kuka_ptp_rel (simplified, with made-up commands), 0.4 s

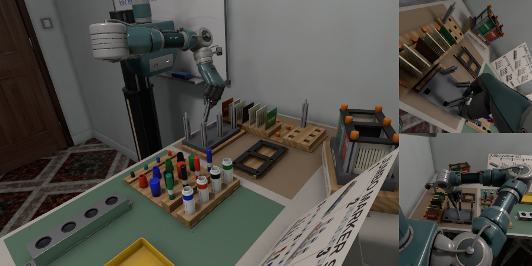R joints 103 33 -101 121 72 -93 83, 455 -58 140, -21 -25 -95, 98 -3 -21, 5, tips 15 32 124, 16 58 126, 7 45 64, -10 42 57, -21 41 52. Torso joints 651. Base. Camera 1071 -715 490, -64 62 -46, 72 69 -8

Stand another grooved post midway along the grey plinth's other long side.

PTP_REL {A1 -0.78, A2 -0.51, A3 -0.38, A4 -0.50, A5 -0.65, A6 0.02, A7 1.08}
GRIP(0.0)
